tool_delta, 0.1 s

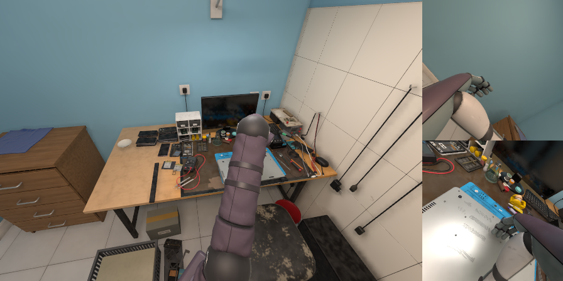R 248 731 695, 5 97 -24, -19 24 95, 104, tips 15 -18 140, 21 101 141, 4 101 141, -12 102 136, -27 105 121. L -686 509 -3, -60 -5 80, 80 -5 60, 114, tips 15 24 137, 21 -109 141, 4 -109 140, -13 -110 136, -28 -111 118. Camera 804, 0 62 79, 100 0 0

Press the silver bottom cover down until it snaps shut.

R500485516501500500500t500501500i500500500m500500500r500500500l500500500 L500500500
